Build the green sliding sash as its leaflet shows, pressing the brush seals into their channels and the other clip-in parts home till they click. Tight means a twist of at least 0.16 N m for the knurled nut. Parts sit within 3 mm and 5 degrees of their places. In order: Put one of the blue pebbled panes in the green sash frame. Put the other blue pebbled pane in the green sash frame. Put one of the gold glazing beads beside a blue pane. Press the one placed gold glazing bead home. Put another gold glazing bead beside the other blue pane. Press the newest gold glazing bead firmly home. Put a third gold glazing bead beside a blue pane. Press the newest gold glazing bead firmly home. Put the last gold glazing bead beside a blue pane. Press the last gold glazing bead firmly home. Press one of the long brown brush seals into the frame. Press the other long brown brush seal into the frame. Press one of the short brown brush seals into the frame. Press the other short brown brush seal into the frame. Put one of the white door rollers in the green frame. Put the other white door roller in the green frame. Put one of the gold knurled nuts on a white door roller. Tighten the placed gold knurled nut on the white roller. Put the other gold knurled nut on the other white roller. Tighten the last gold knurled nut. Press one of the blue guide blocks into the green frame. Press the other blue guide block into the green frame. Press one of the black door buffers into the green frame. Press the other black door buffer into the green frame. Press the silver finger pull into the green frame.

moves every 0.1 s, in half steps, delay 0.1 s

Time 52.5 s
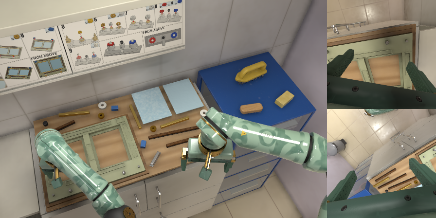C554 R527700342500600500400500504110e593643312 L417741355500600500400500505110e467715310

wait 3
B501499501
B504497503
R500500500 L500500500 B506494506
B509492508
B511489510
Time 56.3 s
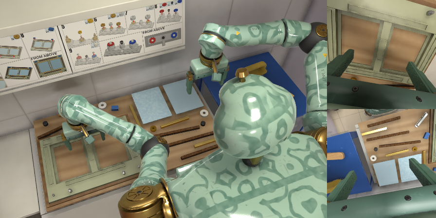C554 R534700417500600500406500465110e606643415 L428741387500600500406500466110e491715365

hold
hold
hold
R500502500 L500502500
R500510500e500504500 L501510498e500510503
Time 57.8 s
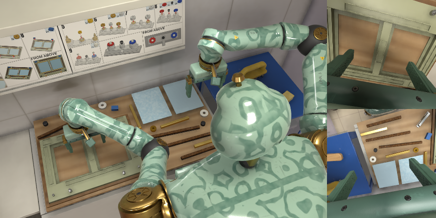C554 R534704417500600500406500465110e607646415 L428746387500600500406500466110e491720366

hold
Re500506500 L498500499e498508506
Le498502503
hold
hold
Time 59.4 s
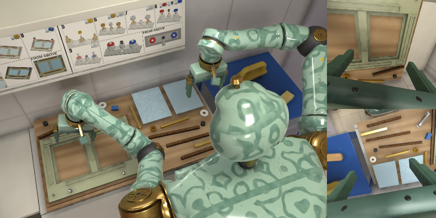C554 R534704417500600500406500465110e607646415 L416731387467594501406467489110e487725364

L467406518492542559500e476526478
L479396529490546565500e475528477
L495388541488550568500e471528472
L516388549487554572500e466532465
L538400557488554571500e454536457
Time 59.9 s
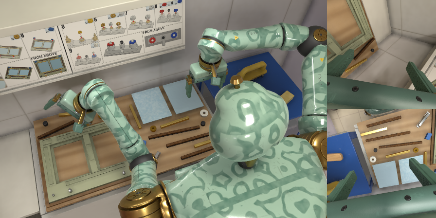C554 R534704417500600500406500465110e607646415 L413703396423562518444422529110e480731358

L558426564494552563500e433536449
L570452563496546554500e414526445
L576466559495540551500e406510452
L581470556494534553500e410494464
L584478551493532554500e416482474
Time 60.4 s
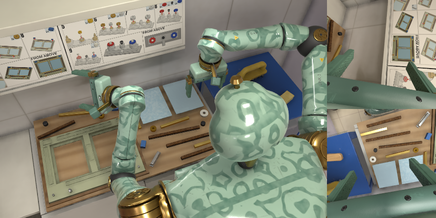C554 R534704417500600500406500465110e607647415 L431689412414520548504411545110e460736346

L583498542490530552500e420476474
L575522532487530549500e422474471
L565544522484528545500e426472466
L554564514481526540500e431470465
L541578505479524536500e434468465
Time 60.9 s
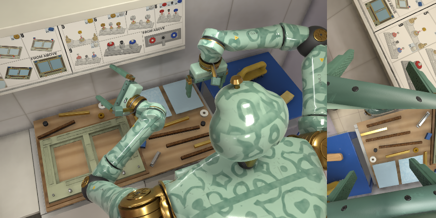C554 R534704417500600500406500465110e607646415 L450696420427492568552430549110e441730339

L526588494477522532500e438468463
L513590485476520530500e445468463
L504590478475516524500e453470463
L497586473476514520500e460472466
L491578471478510516500e466476468
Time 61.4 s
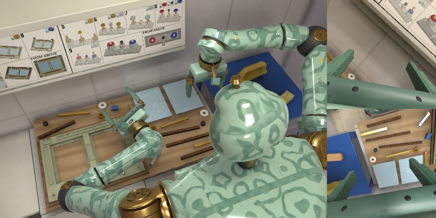C554 R534704417500600500406500465110e607646415 L454719417441491581575458550110e428722329

L487570471481508513500e473478473
L485556472483506510500e478480476
L488544476485504507500e483486483
L491532481489502505500e488490486
L494518488493502503500e493494493
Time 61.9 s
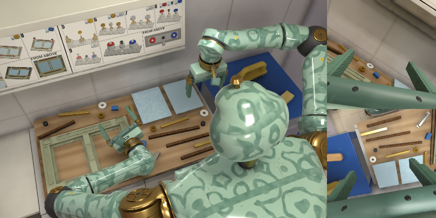C554 R534704417500600500406500465110e607646415 L450734410446498584581472551110e423718324

hold
hold
L501498498
hold
R500500500500502500460 L500498500502500501460
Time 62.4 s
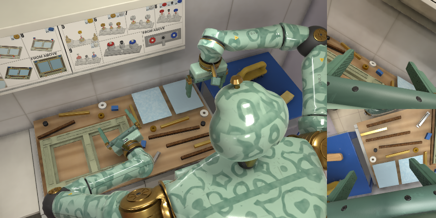C554 R534704417500600500406500465110e607646415 L450735409447499585581473551110e422717323

R502504501500510500460 L492490501507502507460
R503510502501520498460 L482478504514508518460
R505518506501536496460 L476462505526516536460
R509526509502550494464 L479450502536526556473
R511532513500560493500 L497448493536536570500
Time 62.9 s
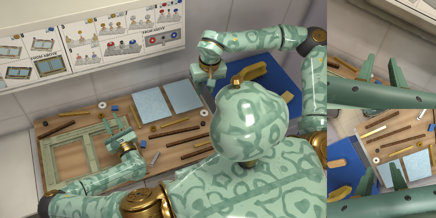C554 R535708418503600500401503490028e606648416 L446727410460472587592487538028e419714319

R511532513500562493500 L521452485531540579500e474460474
R511532513499562494500 L547464480527542586500
R511532513499562494500 L565476475524540586500
R512532514497562493500 L577490472524538586500
R511532513496562495500 L584498472526534588500
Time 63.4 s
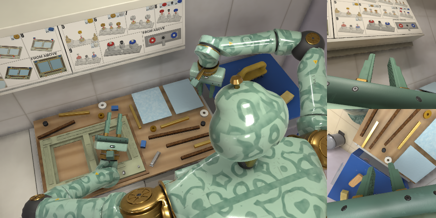C554 R538717422508600496411509545028e605654418 L458720405526446580584553509028e414705313

R509532514496562495500 L586506473531532587500
R510532517496560495500 L586510473535532585500
R508532520496560495500 L586516473539530582500e496472529
R506530522495560496500 L584522476546530580500
R507530525494562498500 L579528483551530579500
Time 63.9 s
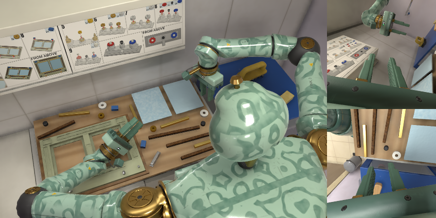C554 R540725427508599487450516585028e606662420 L480724399579467551527594519028e412699319

R506532526494562498500 L574534489554530576500
R506532529494560498500 L566540498557532575500
R505530531496560499500 L557544507559534575500
R503530534496558499500 L549544518562534572500
R501530536494558501500 L543546529561534569500
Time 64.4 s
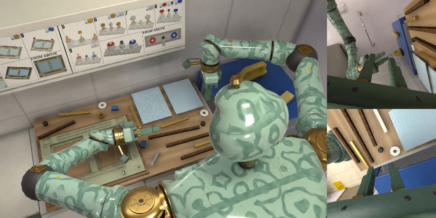C554 R541733435500598479502521598028e608670421 L496735400597512519478573565028e416692333

R500530537493558503500 L536544543562536567500e535450582
R501530540495558504500 L529542553564538566500e546444587
R501530540496558502500 L526536560564542561500
R501530540496558502500 L525532568561544559500
R498530540495556504500 L525528572561550556500
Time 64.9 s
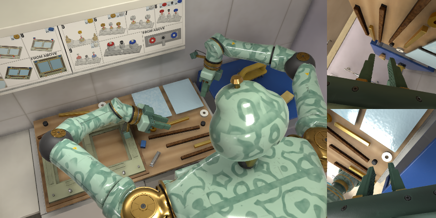C554 R540742446486596477551527581028e610679421 L504746415581559507484510598028e428679356

R498530540496556505500 L525524575560554553500
R499532539496556505500 L525524575557560551500
R499532536498554506500 L523526574554564549500
R495534534498550506500 L522530572550570543500
R495536531499544504500 L516534571547576541500
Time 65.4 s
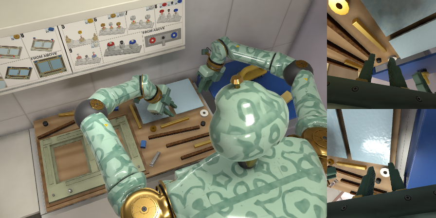C554 R540750456471594484582533546028e612687420 L510753435551586507545466583028e452674373

R492540519500530503500 L509534566542576538500
R489540509500518503500 L503532561537570531500
R488532499 L499526546528554523500
R492520497 L495516531518534513500
R495510496 L495508514510516507500
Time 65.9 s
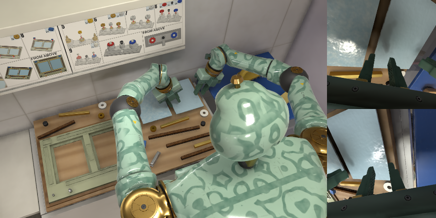C554 R537760459467594488588535532028e610693419 L511760449532594511588466535028e471682379

hold
hold
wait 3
R501496498
hold
hold
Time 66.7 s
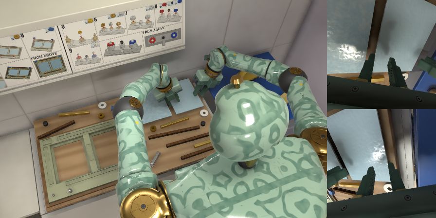C554 R537760459467594488588535533028e610693419 L511760450531594512589467533028e472682379

hold
R498498499 L500498500
Re503504502 Le496498502
R498496499e506508505 Le490498503
Re510510507 Le486500505
Re511512508 L500494500e484498505
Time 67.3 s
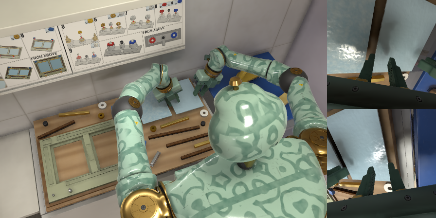C554 R537760459467594489588534533028e611695420 L511760450531594512589467532028e470682380

Re513516509 Le481502506
Re515520511 Le478502506
Re513520512 L498498499e480504508
Re512522511 Le481506506
Re510520510 L500498500e484506505
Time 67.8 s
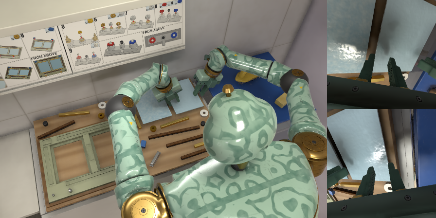C554 R537760459468594489588534533028e614700423 L510760450531594512588467533028e465683382

Re509520511 Le485508507
R501500498e507520510 Le486508505
Re506516509 L500500500e489506505
R500500500 Le493504503
L500502497
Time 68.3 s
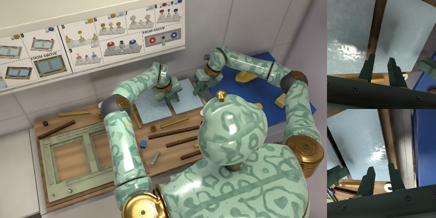C554 R537760459468594488588534533028e616704425 L511760450531594512589467532028e462685383

hold
hold
L501500498
hold
hold
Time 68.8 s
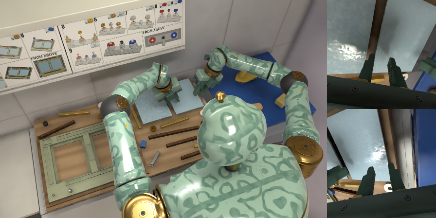C554 R537760459468594488588534533028e616704425 L511760450531594512588467532028e462685383

E500503
E500521
E500552
E501583
E501601
E501597
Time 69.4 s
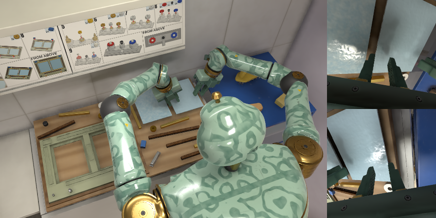C554 R537760459468594488588534533028e616704425 L511760450531594512588467532028e462685383

E500572
hold
hold
hold
hold
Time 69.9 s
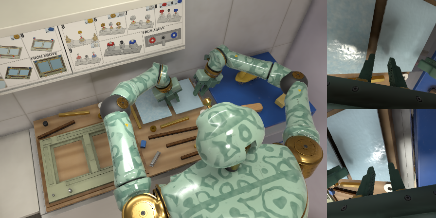C554 R537760459468594488588534533028e616704425 L511760450531594512588467532028e462685383

hold
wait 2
R498500503 L498500503
R495504511 L496502512
R491508519500502500500 L495506521501500498500
R488512526 L492508529
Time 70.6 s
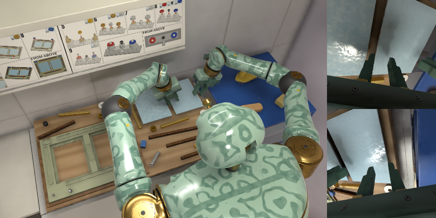C554 R536761461468594488588534532028e614705426 L510761452532594512588466533028e463687384

R487514528 L490510530501500498500
R490516525 L492512529
R494518515 L494516518
R496516505 L498516506
R496510499 L503510502500500500500
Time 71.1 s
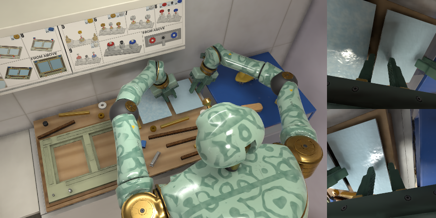C554 R534765466467594488588535532028e608707427 L508765458532594512588465532028e468693385

R491502496500500500500 L509502501
R489498495 L513500502
R489498495 L510498503
R489498495500500500500
hold
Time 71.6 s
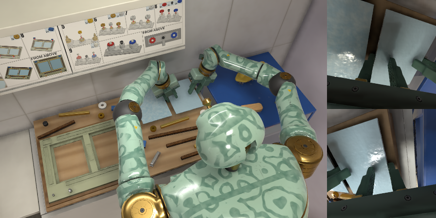C554 R533766466469594489589533532030e606707427 L509765459531594512588466533029e470694386

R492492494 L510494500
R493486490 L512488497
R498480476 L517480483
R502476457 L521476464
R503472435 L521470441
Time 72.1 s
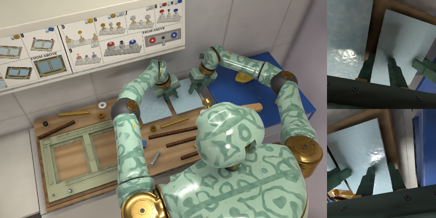C554 R534763462469595489589533532030e610705427 L510762455531594512589467533030e466690385

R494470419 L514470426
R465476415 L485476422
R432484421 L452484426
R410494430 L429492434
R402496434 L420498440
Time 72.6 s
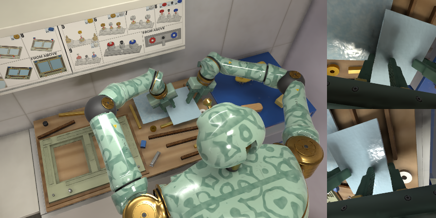C554 R524758444470595489589532532030e610704427 L501758437531594513588467533030e448677375

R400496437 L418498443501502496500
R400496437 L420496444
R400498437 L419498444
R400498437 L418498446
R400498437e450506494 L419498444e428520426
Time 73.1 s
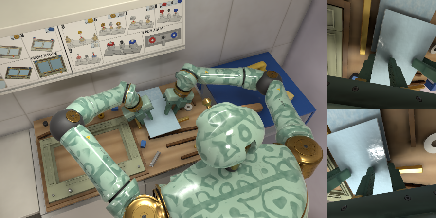C554 R501759429470595489589532532030e590706427 L477758422531594512589466532030e428675359

R399496439e412508485 L419498444e427532420
R399496439 L418498446e433538415
R397494438 L418496446e445530416
R399498434 L421500442e452534413
R401500438 L419500444e461532417
